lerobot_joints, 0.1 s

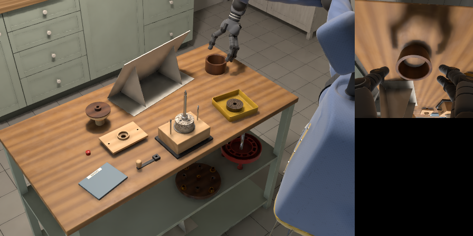R joints 118 72 -127 77 -69 32 -60, 750 -707 948, 16 38 -91, -92 39 0, 122, tips 0 -73 176, 15 72 178, -15 71 179. Torso joints 658. Camera 24 1093 2122, 36 -67 -64, -87 -49 1
{"j1.pos": 117.9, "j2.pos": 71.8, "j3.pos": -127.0, "j4.pos": 76.7, "j5.pos": -69.4, "j6.pos": 31.9, "j7.pos": -59.9, "grip.pos": 80, "thumb_x.pos": 0.0, "thumb_y.pos": -73.0, "thumb_z.pos": 176.5, "index_x.pos": 15.2, "index_y.pos": 71.6, "index_z.pos": 178.4, "middle_x.pos": -15.2, "middle_y.pos": 71.2, "middle_z.pos": 178.5, "t1.pos": 657.8}

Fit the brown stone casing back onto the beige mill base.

{"j1.pos": 117.0, "j2.pos": 71.7, "j3.pos": -126.8, "j4.pos": 77.0, "j5.pos": -68.4, "j6.pos": 31.7, "j7.pos": -59.3, "grip.pos": 80, "thumb_x.pos": 0.0, "thumb_y.pos": -73.2, "thumb_z.pos": 176.4, "index_x.pos": 15.2, "index_y.pos": 72.0, "index_z.pos": 178.3, "middle_x.pos": -15.2, "middle_y.pos": 72.4, "middle_z.pos": 178.2, "t1.pos": 657.7}
